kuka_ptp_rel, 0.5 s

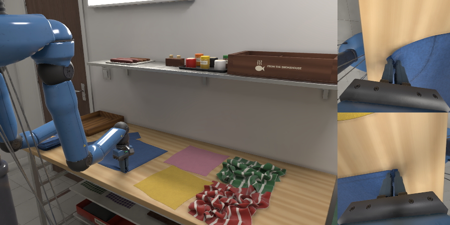R joints -11 3 96 0 -98 -70, 449 -146 15, 1 0 -100, -99 16 -1, 11. L joints -1 -4 103 0 -99 -98, 414 210 15, 0 0 -100, 99 -16 0, 11. Torso joints 743. Base. Camera -498 -1032 724, 80 51 -30, 53 -85 -2

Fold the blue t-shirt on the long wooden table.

R: PTP_REL {A1 -0.02, A2 -0.12, A3 0.17, A4 -0.04, A5 0.12, A6 0.02}
R: GRIP(7.6)
L: PTP_REL {A1 -0.03, A2 -0.07, A3 0.27, A4 -0.01, A5 -0.12, A6 0.03}
L: GRIP(7.1)
